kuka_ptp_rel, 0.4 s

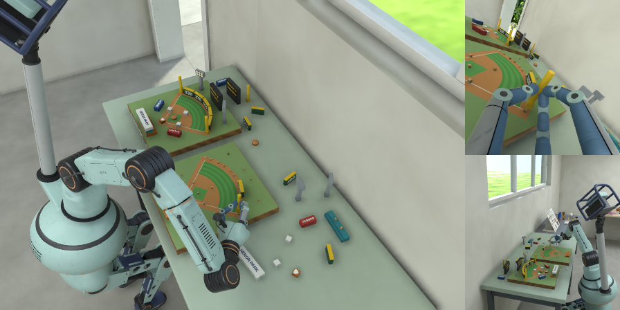R joints 77 49 81 76 115 -49, 294 -421 91, 76 64 -6, 64 -77 -1, 4, tips 0 -16 146, 7 5 145, -4 4 146. Torso joints 109. Base. Camera -184 -1012 1154, 41 54 -74, 79 -61 -1

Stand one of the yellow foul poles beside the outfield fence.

PTP_REL {A1 0.51, A2 -0.92, A3 2.45, A4 0.46, A5 -1.70, A6 -1.12}
GRIP(0.0)
